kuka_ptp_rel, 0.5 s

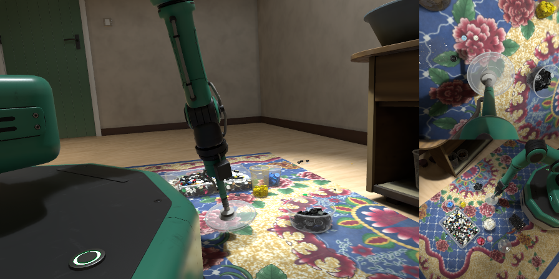R joints 2 64 -8 108 -37 0 158, 547 -14 54, 27 -1 -96, 81 -53 24, 0. Torso joints 38. Camera -2 -359 350, 81 57 -15, 57 -82 -7

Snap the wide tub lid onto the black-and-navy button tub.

PTP_REL {A1 3.06, A2 -7.77, A3 -5.91, A4 2.35, A5 39.78, A6 12.12, A7 -40.30}
